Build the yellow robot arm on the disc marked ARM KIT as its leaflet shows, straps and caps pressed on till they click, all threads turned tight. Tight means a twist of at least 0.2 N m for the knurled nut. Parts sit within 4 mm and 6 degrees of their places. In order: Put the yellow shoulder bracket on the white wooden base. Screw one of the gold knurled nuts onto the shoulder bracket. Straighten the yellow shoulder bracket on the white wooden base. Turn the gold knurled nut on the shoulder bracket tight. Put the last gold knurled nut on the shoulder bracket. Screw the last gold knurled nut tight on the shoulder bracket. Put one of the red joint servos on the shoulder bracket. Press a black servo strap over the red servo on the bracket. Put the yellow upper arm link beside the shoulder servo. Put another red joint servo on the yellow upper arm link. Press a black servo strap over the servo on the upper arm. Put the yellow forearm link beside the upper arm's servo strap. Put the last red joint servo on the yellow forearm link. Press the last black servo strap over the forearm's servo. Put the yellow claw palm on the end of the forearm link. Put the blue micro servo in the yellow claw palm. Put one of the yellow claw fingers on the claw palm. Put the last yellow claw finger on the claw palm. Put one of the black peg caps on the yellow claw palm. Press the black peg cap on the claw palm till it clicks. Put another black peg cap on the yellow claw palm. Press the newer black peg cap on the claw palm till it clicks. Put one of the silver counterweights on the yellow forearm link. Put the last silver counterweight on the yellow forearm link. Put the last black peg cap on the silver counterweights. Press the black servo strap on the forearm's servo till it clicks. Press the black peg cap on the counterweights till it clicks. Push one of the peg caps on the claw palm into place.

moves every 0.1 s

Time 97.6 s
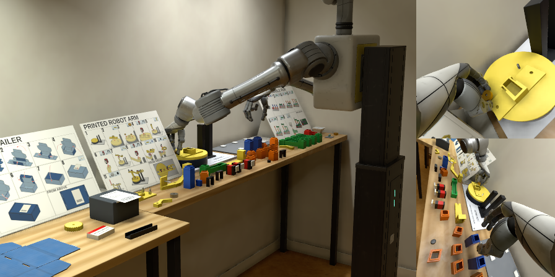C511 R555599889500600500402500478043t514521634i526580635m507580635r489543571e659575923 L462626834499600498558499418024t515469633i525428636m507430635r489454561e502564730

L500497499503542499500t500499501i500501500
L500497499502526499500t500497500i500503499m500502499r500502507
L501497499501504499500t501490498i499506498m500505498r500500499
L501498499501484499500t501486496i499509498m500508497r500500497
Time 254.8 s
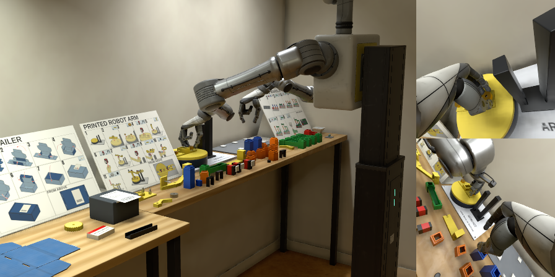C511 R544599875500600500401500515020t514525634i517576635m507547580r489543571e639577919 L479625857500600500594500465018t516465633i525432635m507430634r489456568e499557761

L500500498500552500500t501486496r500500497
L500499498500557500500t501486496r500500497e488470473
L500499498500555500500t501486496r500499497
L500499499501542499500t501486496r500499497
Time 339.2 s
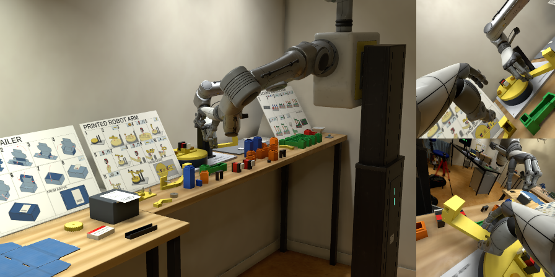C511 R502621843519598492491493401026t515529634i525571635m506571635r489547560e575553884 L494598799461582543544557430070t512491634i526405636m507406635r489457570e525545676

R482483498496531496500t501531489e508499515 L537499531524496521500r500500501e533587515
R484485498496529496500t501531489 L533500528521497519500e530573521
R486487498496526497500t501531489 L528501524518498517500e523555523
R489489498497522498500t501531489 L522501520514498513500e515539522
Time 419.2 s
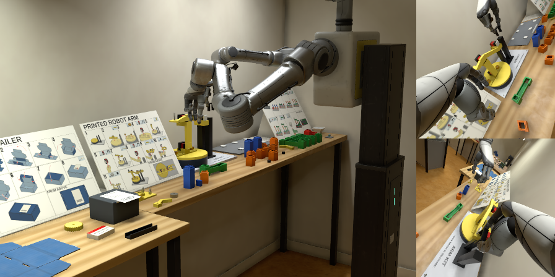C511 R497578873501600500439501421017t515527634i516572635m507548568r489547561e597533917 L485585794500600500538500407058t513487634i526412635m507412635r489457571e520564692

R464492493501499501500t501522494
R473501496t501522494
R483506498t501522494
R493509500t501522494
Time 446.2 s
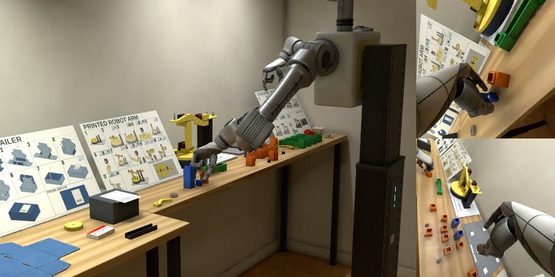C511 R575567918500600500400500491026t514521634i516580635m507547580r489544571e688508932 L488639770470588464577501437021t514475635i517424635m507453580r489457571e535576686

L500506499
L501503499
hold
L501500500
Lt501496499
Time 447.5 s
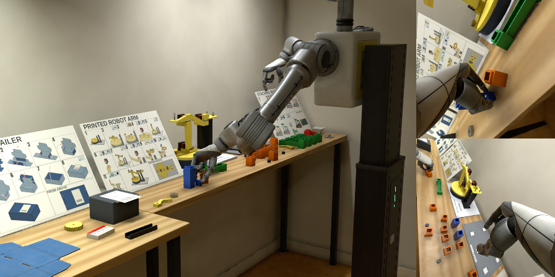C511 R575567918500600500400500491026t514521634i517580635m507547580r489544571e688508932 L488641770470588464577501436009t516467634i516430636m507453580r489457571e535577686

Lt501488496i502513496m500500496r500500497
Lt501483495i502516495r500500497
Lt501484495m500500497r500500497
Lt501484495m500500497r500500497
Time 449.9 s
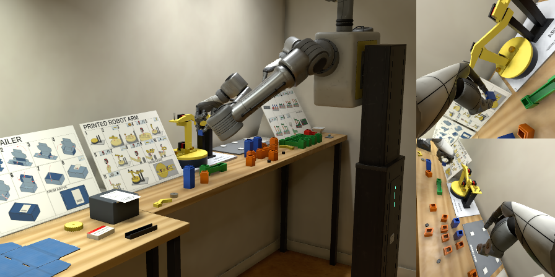C511 R575567918500600500400500491026t514521634i516580635m507547580r489544571e688508932 L491596813470588463579501438007t516465634i516431635m507452567r489453560e511578733

R501499499 L504469558t500485495e473464564
L503471558t500485495e469445559
L503473557501499500500t500485495e479449558
L503477558t500485495i503516495e494466560
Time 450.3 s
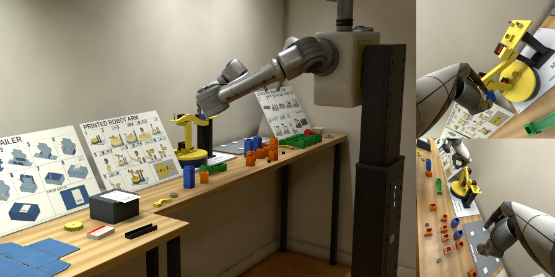C511 R575567918500600500400500491026t514521634i516580635m507547580r489544571e688508932 L492584839471588462580500439007t516465634i516431635m507452567r489453560e501560760

L503481560501499499500t500485495e505478560
L504487560t500485495e512484558
L504493557t500485495e516486553
L503500549502500500500t500485495e517491543
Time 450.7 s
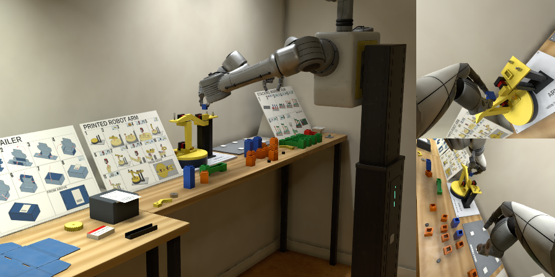C511 R576567918500600500400500491026t514521634i516580635m507547580r489544571e688508932 L494578865472588461581499441007t516465634i517431635m507452567r489453560e506551786

L501505539t500485495e515493533
L500509527502500501500t500485495
L500512516t500485495
L500513507t500485495
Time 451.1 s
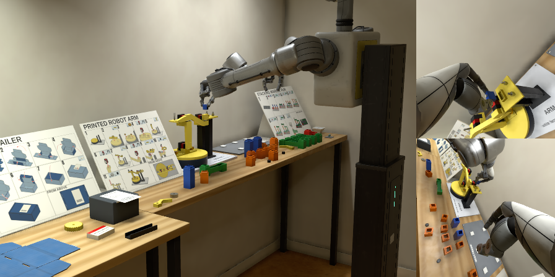C511 R575567918500600500400500491026t514521634i516580635m507547580r489544571e688508932 L495582879472588461581500441007t516465634i517431635m507452567r489453560e512550797

L500511500t500485495
L500508498t500485496
L500506498t500485496
L500503498t501485495
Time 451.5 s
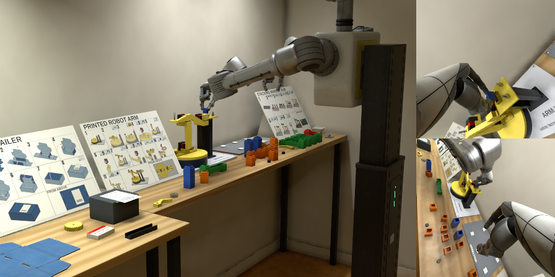C511 R575567918500600500400500491026t514521634i516580635m507547580r489544571e688508932 L495586880472588462581501441007t516465634i517431635m507452567r489453560e512552797

L500501498t501485495i502515495
Lt501485495
Lt501485495
Lt501485495
Lt501485495
Lt501485495
Lt501485495
L500499498t501485495
Lt501485495
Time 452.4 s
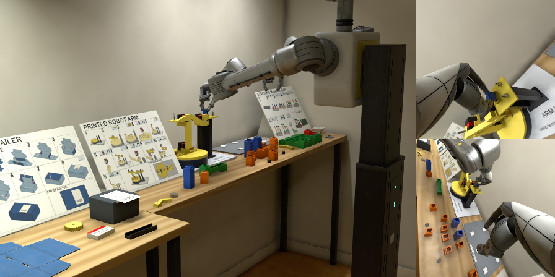C511 R575567918500600500400500491026t514521634i516580635m507547580r489544571e688508932 L495586880472588462581501441007t516465634i517431635m507452567r489453560e512552797

L500499498t501485495
Lt501485495
Lt501485495
Lt501485495
Lt501485495
L501498497502499499500t501485495
L502499496503498499500t501485495
L501502497t501485496
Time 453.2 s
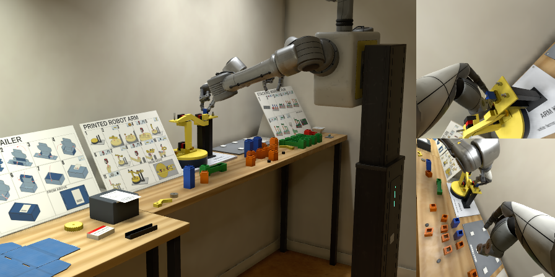C511 R575567918500600500400500491026t514521634i516580635m507547580r489544571e688508932 L495586879473589464582501442007t516465634i517431635m507452567r489453560e512553796

L500503498t501485496
L501504498t501485495
L501504498t501485495
L500503499t501485495
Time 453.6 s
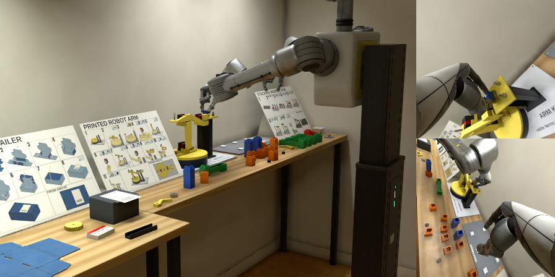C511 R575567918500600500400500491026t514521634i516580635m507547580r489544571e688508932 L495588879473589464582501442007t516465634i517431635m507452567r489453560e512554795

L500503499t501485495
L501504498t501485495
L501503498t501485495
Lt501485495
Lt501485495
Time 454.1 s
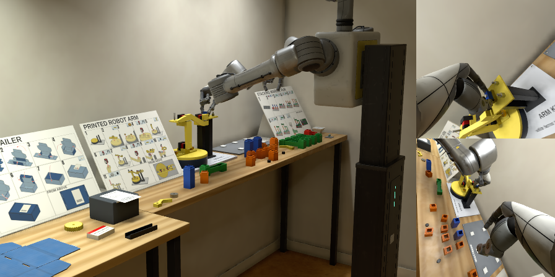C511 R576567918500600500400500491026t514521634i517580635m507547580r489544571e688508932 L495590879473589464582502442007t516465634i517432635m507452567r489453560e513555795

Lt501485495
Lt501485495
L500499498t501485495
Lt501485495
Lt501485495
Lt501485495
Lt501491498i501509498
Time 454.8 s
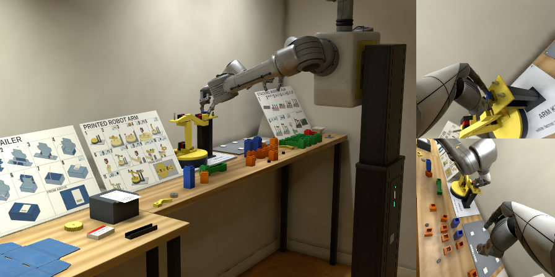C511 R575567918500600500400500491026t514521634i516580635m507547580r489544571e688508932 L495589879473589464582501442007t516465634i517432635m507452567r489453560e513555795

L500500499t500498500i500502500
Lt500501500i500499500
L501501498
Lt500500499i500499500
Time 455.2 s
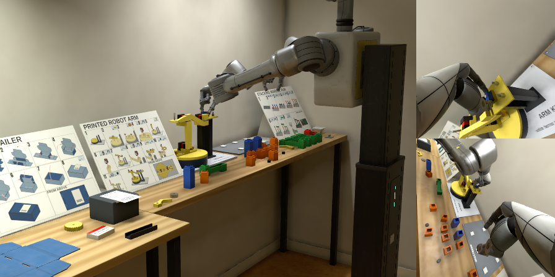C511 R576567918500600500400500491026t514521634i517580635m507547580r489544571e688508932 L495590879473589464582501442010t516467634i517430635m507452567r489453560e513555795

Lt500501500i500499500
Lt499503500i500497500
hold
Lt499503500m500501504r500501503
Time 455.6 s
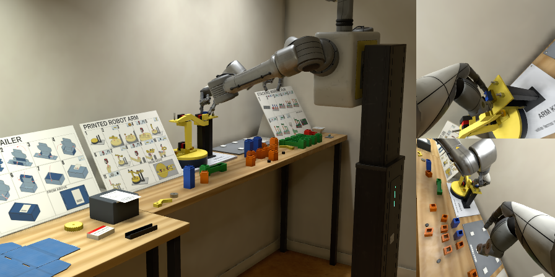C511 R575567918500600500400500491026t514521634i516580635m507547580r489544571e688508932 L495590879473589464582501442014t515470634i517427635m507452567r489453560e513555795

Lt500503500m500501506r500501506
L500496499m499500507
L500489499m499500507r501501506
L500485498m500500506
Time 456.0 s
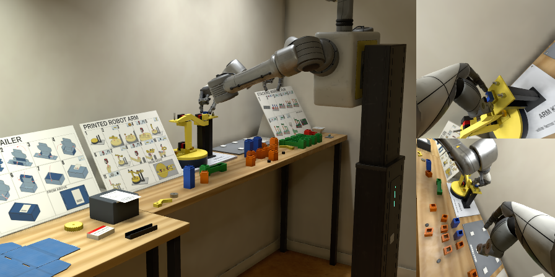C511 R575567918500600500400500491026t514521634i516580635m507547580r489544571e688508932 L495588879473589464582501442016t515472634i517426635m507453575r489455567e513554796

L500486498m500501504r500502504
L500490498m500500502
L501494498m500500501
L501496499
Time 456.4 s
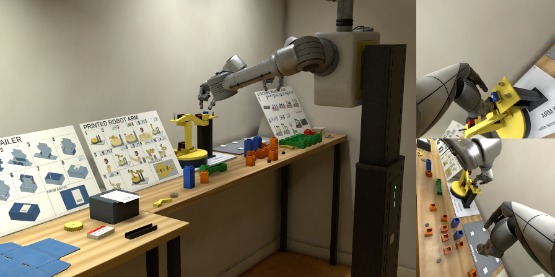C511 R576567918500600500400500491026t514521634i517580635m507547580r489544571e688508932 L495584879473589464582501443016t515472634i517426635m507453579r489457571e512552796

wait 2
L500499498
hold
Lt500501501i499499501m500500501
Lt499507502i500491502m499499509
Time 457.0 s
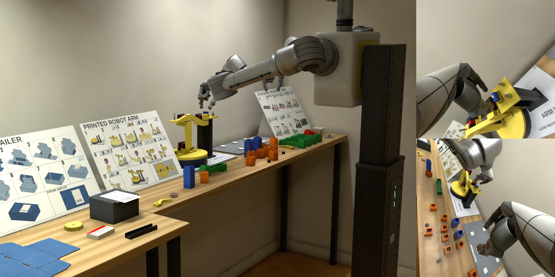C511 R575567918500600500400500491026t514521634i516580635m507547580r489544571e688508932 L495584879473589464582501442018t515473634i516424636m507454581r489457571e512552796

Lt497519502i500478502m498491530
Lt495530500i504471500m498464548
Lt496529498i506476498m498442542
Lt497518497i507485497m501447521
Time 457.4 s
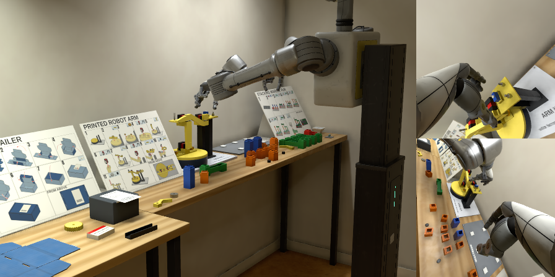C511 R575567918500600500400500491026t514521634i516580635m507547580r489544571e688508932 L495584879473589464582501442090t509505634i521392636m504407635r489457571e512552796

Li505493498m503473503
Li503497499m502489499
hold
L500496497t501496501i501500500m500504501
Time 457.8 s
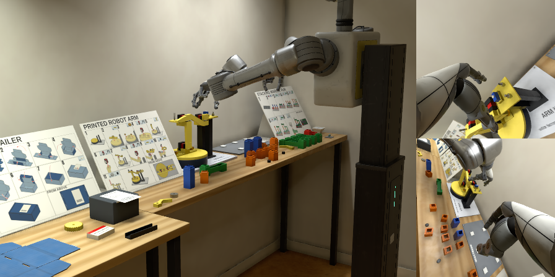C511 R575567918500600500400500491026t514521634i517580635m507547580r489544571e688508932 L495584879473589464582501442104t509510633i525391636m506388635r489457571e512552796

L500489495t501493501i501503500m500510501
L498485487501499499500t501491500i500506499m500512500
L493488471502498498500t502490500i500506499m500511500
L489493454503497498500t502490500i500504498m500511500e482506462
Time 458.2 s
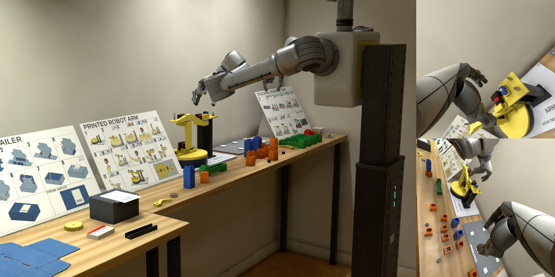C511 R576567918499600499400499491026t514521634i516580635m507547580r489544571e688508932 L493579871475591466583501444080t511498634i525399636m506403635r489457571e509552791

L486495441503496497500t502490500i500505499m500511500
L485495435503496497500t502490500i500507500m500511500e482509444
L485496434504496497500t502490500i500509500m500510500e479494437
L485498434504495497500t502489500i500510500m500510500e476473430
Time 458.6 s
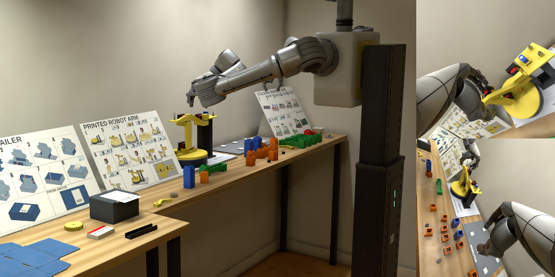C511 R575567918499600499400499491026t514521634i516580635m507547580r489544571e688508932 L486577844480594471586502448055t513485634i525409635m506417636r489457571e500554766

L485503434503495497500t502490500i500511500m500510500e479461427
L485511434503495496500t501491500i500511500m500505500e490472427
L485520436503495496500t501491500i500511500m500505500e501489429
L486525438504496497500t501493500i500510500m500504500
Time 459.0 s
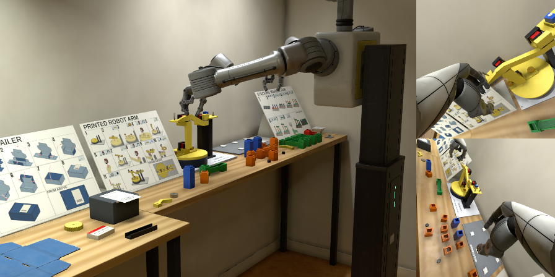C511 R576567918499600499400499491026t514521634i516580635m507547580r489544571e688508932 L480584817486596475589501454032t515473634i525423635m506426636r489457571e495543734

L486527439504496497500t500498500i500505500
L486527440504496497500t500501500i500501500
L487528440504496498500t500496499i500502499m500504499
L487528440504496498500t500499500i500503500m500501500
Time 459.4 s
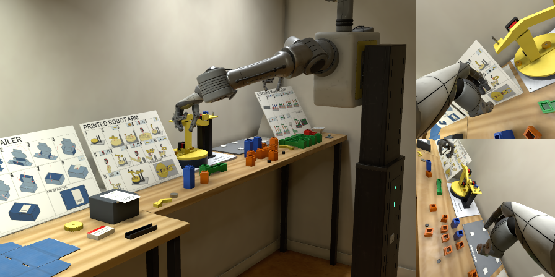C511 R575567918499600499400499491026t514521634i517580635m507547580r489544571e688508932 L474596792491598480591501459025t515470634i525427635m506430635r489457571e503542705

L487528440504496498500t500497500i500502500m500502500
L487527441504496498500t500502500i500499500m500498500
L487527441505496499500t500500501i500501500
L487527440505496499500i500501500
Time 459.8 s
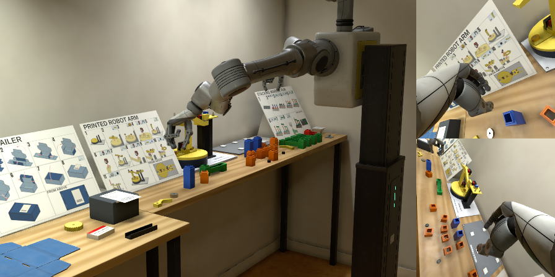C511 R575567918500600500400499491026t514521634i517580635m507547580r489544571e688508932 L468608766494599486594500465025t515470634i525429635m506429635r489457571e516535683

L487527440504496499500i500501500
L487527440504496499500
L487527441505496499500
L487527441505496499500
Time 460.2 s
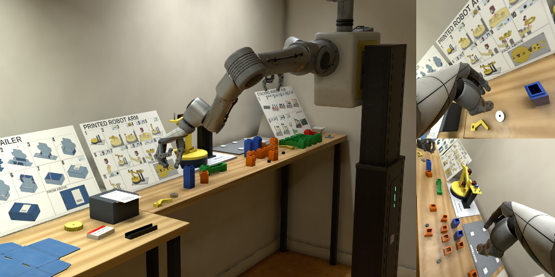C511 R575567918500600500400499491026t514521634i516580635m507547580r489544571e688508932 L462620741497600493595500470025t515470635i525429635m506428635r489457571e526526671

L488526443504496499500
L489524447504497499500
L491521455504497499500
L493517464503497500500
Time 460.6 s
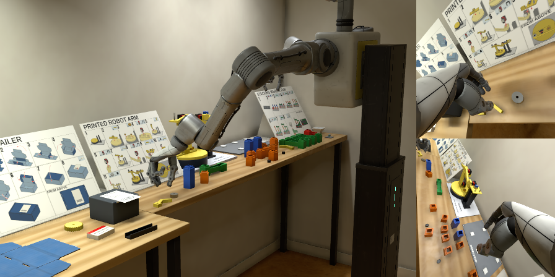C511 R575567918500600500400500491026t514521634i516580635m507547580r489544571e688508932 L457631720500600498597500475025t515470635i525429635m506428635r489457571e532526667

L495513473502498500500
L496510481501499500500
L499509490e501507500
L500508496e500507501
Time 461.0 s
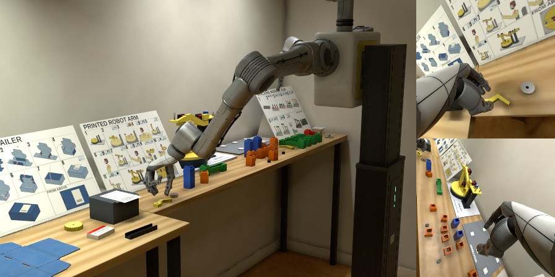C511 R575567918500600500400500491026t514521634i516580635m507547580r489544571e688508932 L455636713500600500597500476025t515470635i525429635m506428635r489457571e534529665

L500505499e498507502
L501503500
L502502500
hold
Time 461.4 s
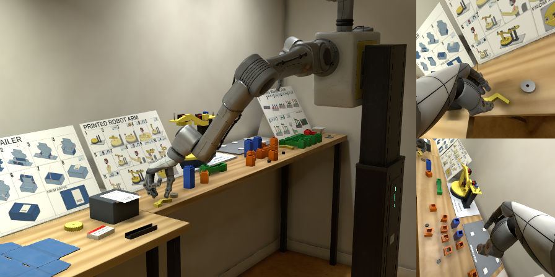C511 R575567918500600500400500491026t514521634i516580635m507547580r489544571e688508932 L455638713500600500597500476025t515470635i525429635m506428635r489457571e534531666

hold
L501499500
hold
L501499501
L502499502
L502499501
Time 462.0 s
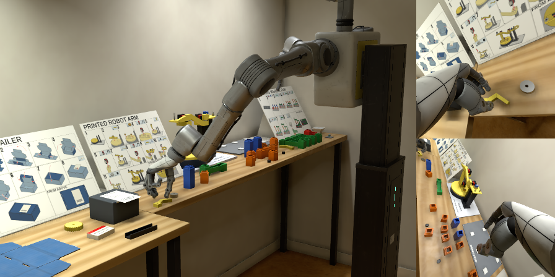C511 R575567918500600500400500491026t514521634i516580635m507547580r489544571e688508932 L455638713500600500597500476025t515470635i525429635m506428635r489457571e534531666

hold
hold
L501504502500499500500
L501509504
L501510503
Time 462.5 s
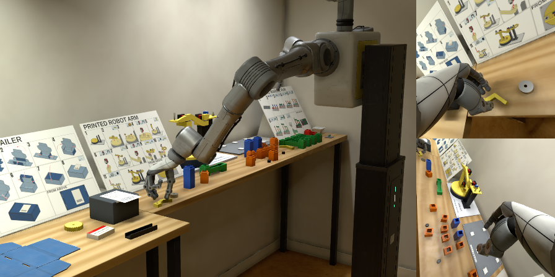C511 R575567918500600500400500491026t514521634i516580635m507547580r489544571e688508932 L455640714500600500597500477025t515470635i525429635m506428635r489457571e534534666

L501508501
L501505500
L501503500t501496499i500501500m500501500
L501502500t501493499i500504500m500504500
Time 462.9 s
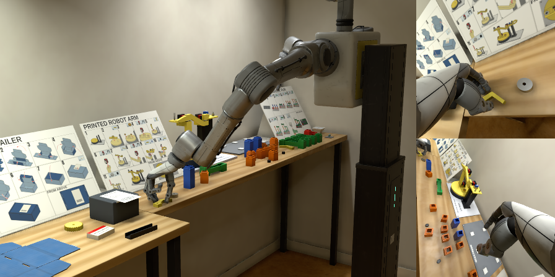C511 R575567918500600500400500491026t514521634i517580635m507547580r489544571e688508932 L455643714500600500597500477024t515469635i525429635m506429635r489457571e534537666

Lt501494500m500504500
Li500504500m500505500
Lt501497500i500504500m500505500
Lt501496500i500504500m500505500
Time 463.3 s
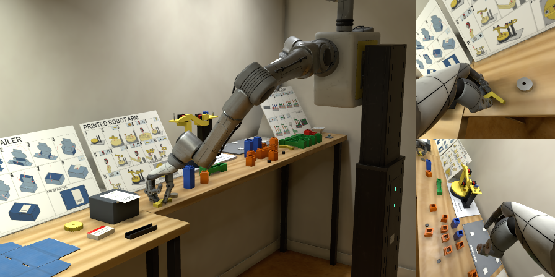C511 R575567918500600500400500491026t514521634i516580635m507547580r489544571e688508932 L455643714500600500597500477012t516463634i525435635m506435635r489457571e534537667

Lt501496500i500505500m500505500
Lt500499500i500501500m501500500
Lt501488496i499505498m500505497r500500499
Lt503476490i498510496m499510495r500500497
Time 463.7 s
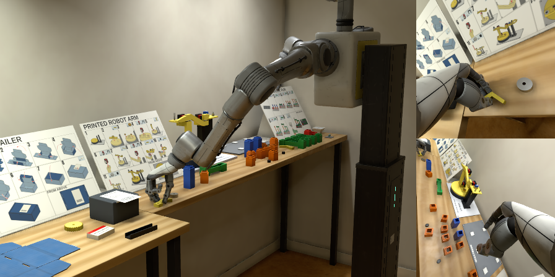C511 R575567918500600500400500491026t514521634i517580635m507547580r489544571e688508932 L455643714500600500597500477008t517461635i526437635m507436635r489457571e534537667

Lt504468485i497515494m499515492
L501498500t503470486r500500497
L501491501t503471486i497516493m499516492r500500497
L502482503t503471486r500500497
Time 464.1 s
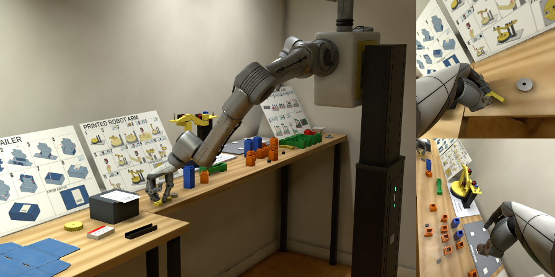C511 R575567918500600500400500491026t514521634i517580635m507547580r489544571e688508932 L455642714500600500597500477006t517459634i525437635m507437635r489457567e534536666

L505476514t503471486r500499497
L508473528t503471487r500499497
L510471542501500500500t503471487i498516494m499515493r500499497
L513470550t503471487
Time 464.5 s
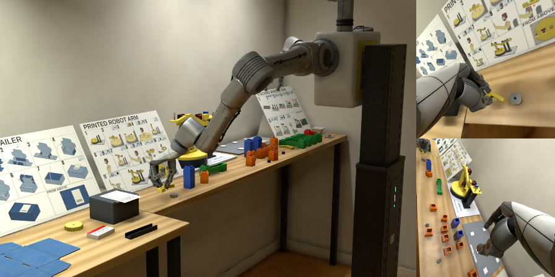C511 R575567918500600500400500491026t514521634i517580635m507547580r489544571e688508932 L458631726500600501597500477006t517459634i525437635m506437635r489456563e531529667

L514469554t503470486r500499498
L514470555t503471486e484499513
L514471556500501500500t503471486r500498499
L514471556t502471486
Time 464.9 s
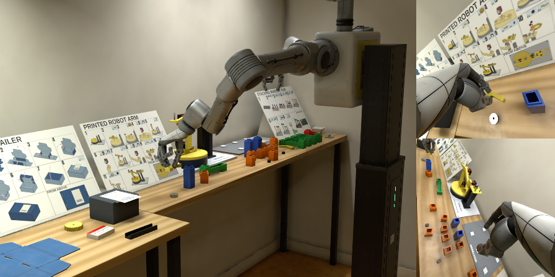C511 R575567918500600500400500491026t514521634i516580635m507547580r489544571e688508932 L463618750499600501597501477006t517459634i525437635m506437635r489454561e525528672

L514472556t502471486
L514472557t502471487
L514473557t502471487
L514473556500500501500t502471487e474523537
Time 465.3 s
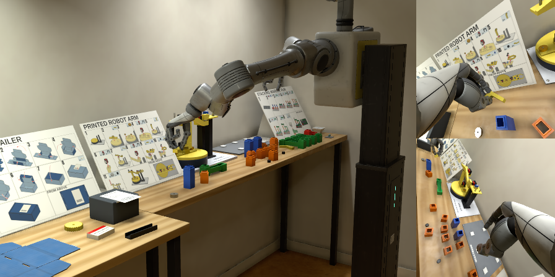C511 R575567918500600500400500491026t514521634i516580635m507547580r489544571e688508932 L469607774500600501597501476006t517459634i525437635m506438635r489453560e517537683

L514473556t502471487e473520541
L514472557t502471487
L514473557500501500500t502471487
L514473556t502471487
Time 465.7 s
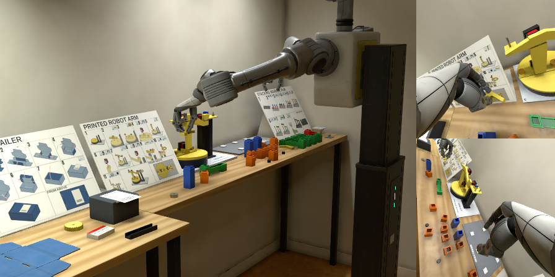C511 R575567918500600500400500491026t514521634i516580635m507547580r489544571e688508932 L475595799499600501597502476006t517459634i525437635m506438635r489453560e505546702

L514473556t502471487e477508560
L514473556t501471487
L514473556t501471487
L514474557t501471487
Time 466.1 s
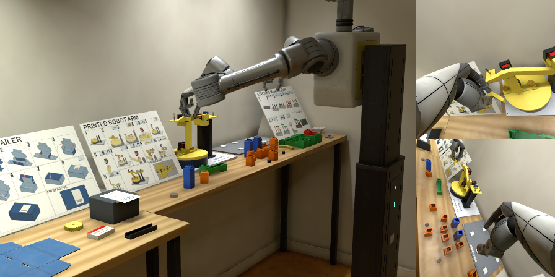C511 R575567918500600500400500491026t514521634i517580635m507547580r489544571e688508932 L481584824499600501597501476006t517459634i525437635m506438635r489453560e497549729

L514479558t501471487e492496565
L515485559501501501500t501471487
L515492560t501471487
L515497560t501471487
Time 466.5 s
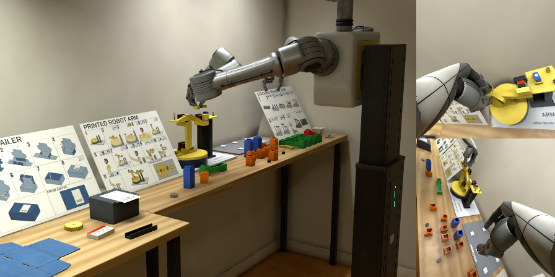C511 R575567918500600500400500491026t514521634i516580635m507547580r489544571e688508932 L487577850498600501597502475006t517459634i525437635m506438635r489453560e496547757

L515500561t501471487e511496561
L514501560t501471487
L514502557t501471487
L513502552t500471487
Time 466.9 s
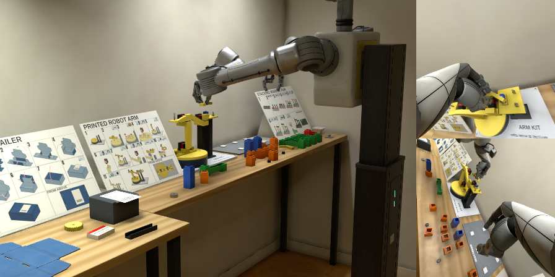C511 R575567918500600500400500491026t514521634i517580635m507547580r489544571e688508932 L494578877498600500597502475006t517459634i525437635m506438635r489453560e503545783

L510503544t500471487
L508504536t500471487e517494533
L505508524t500471487
L503511513t500471487
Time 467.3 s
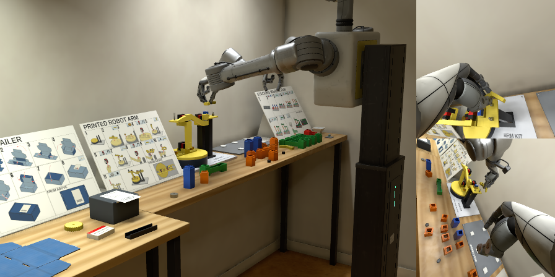C511 R576567918500600500400500491026t514521634i516580635m507547580r489544571e688508932 L498580893498600500597502475006t517459634i525437635m506438635r489453560e510543798

L501511505t500471487
L500510500t500471487
L499507498501500501500t500471487
L500505498t500471487
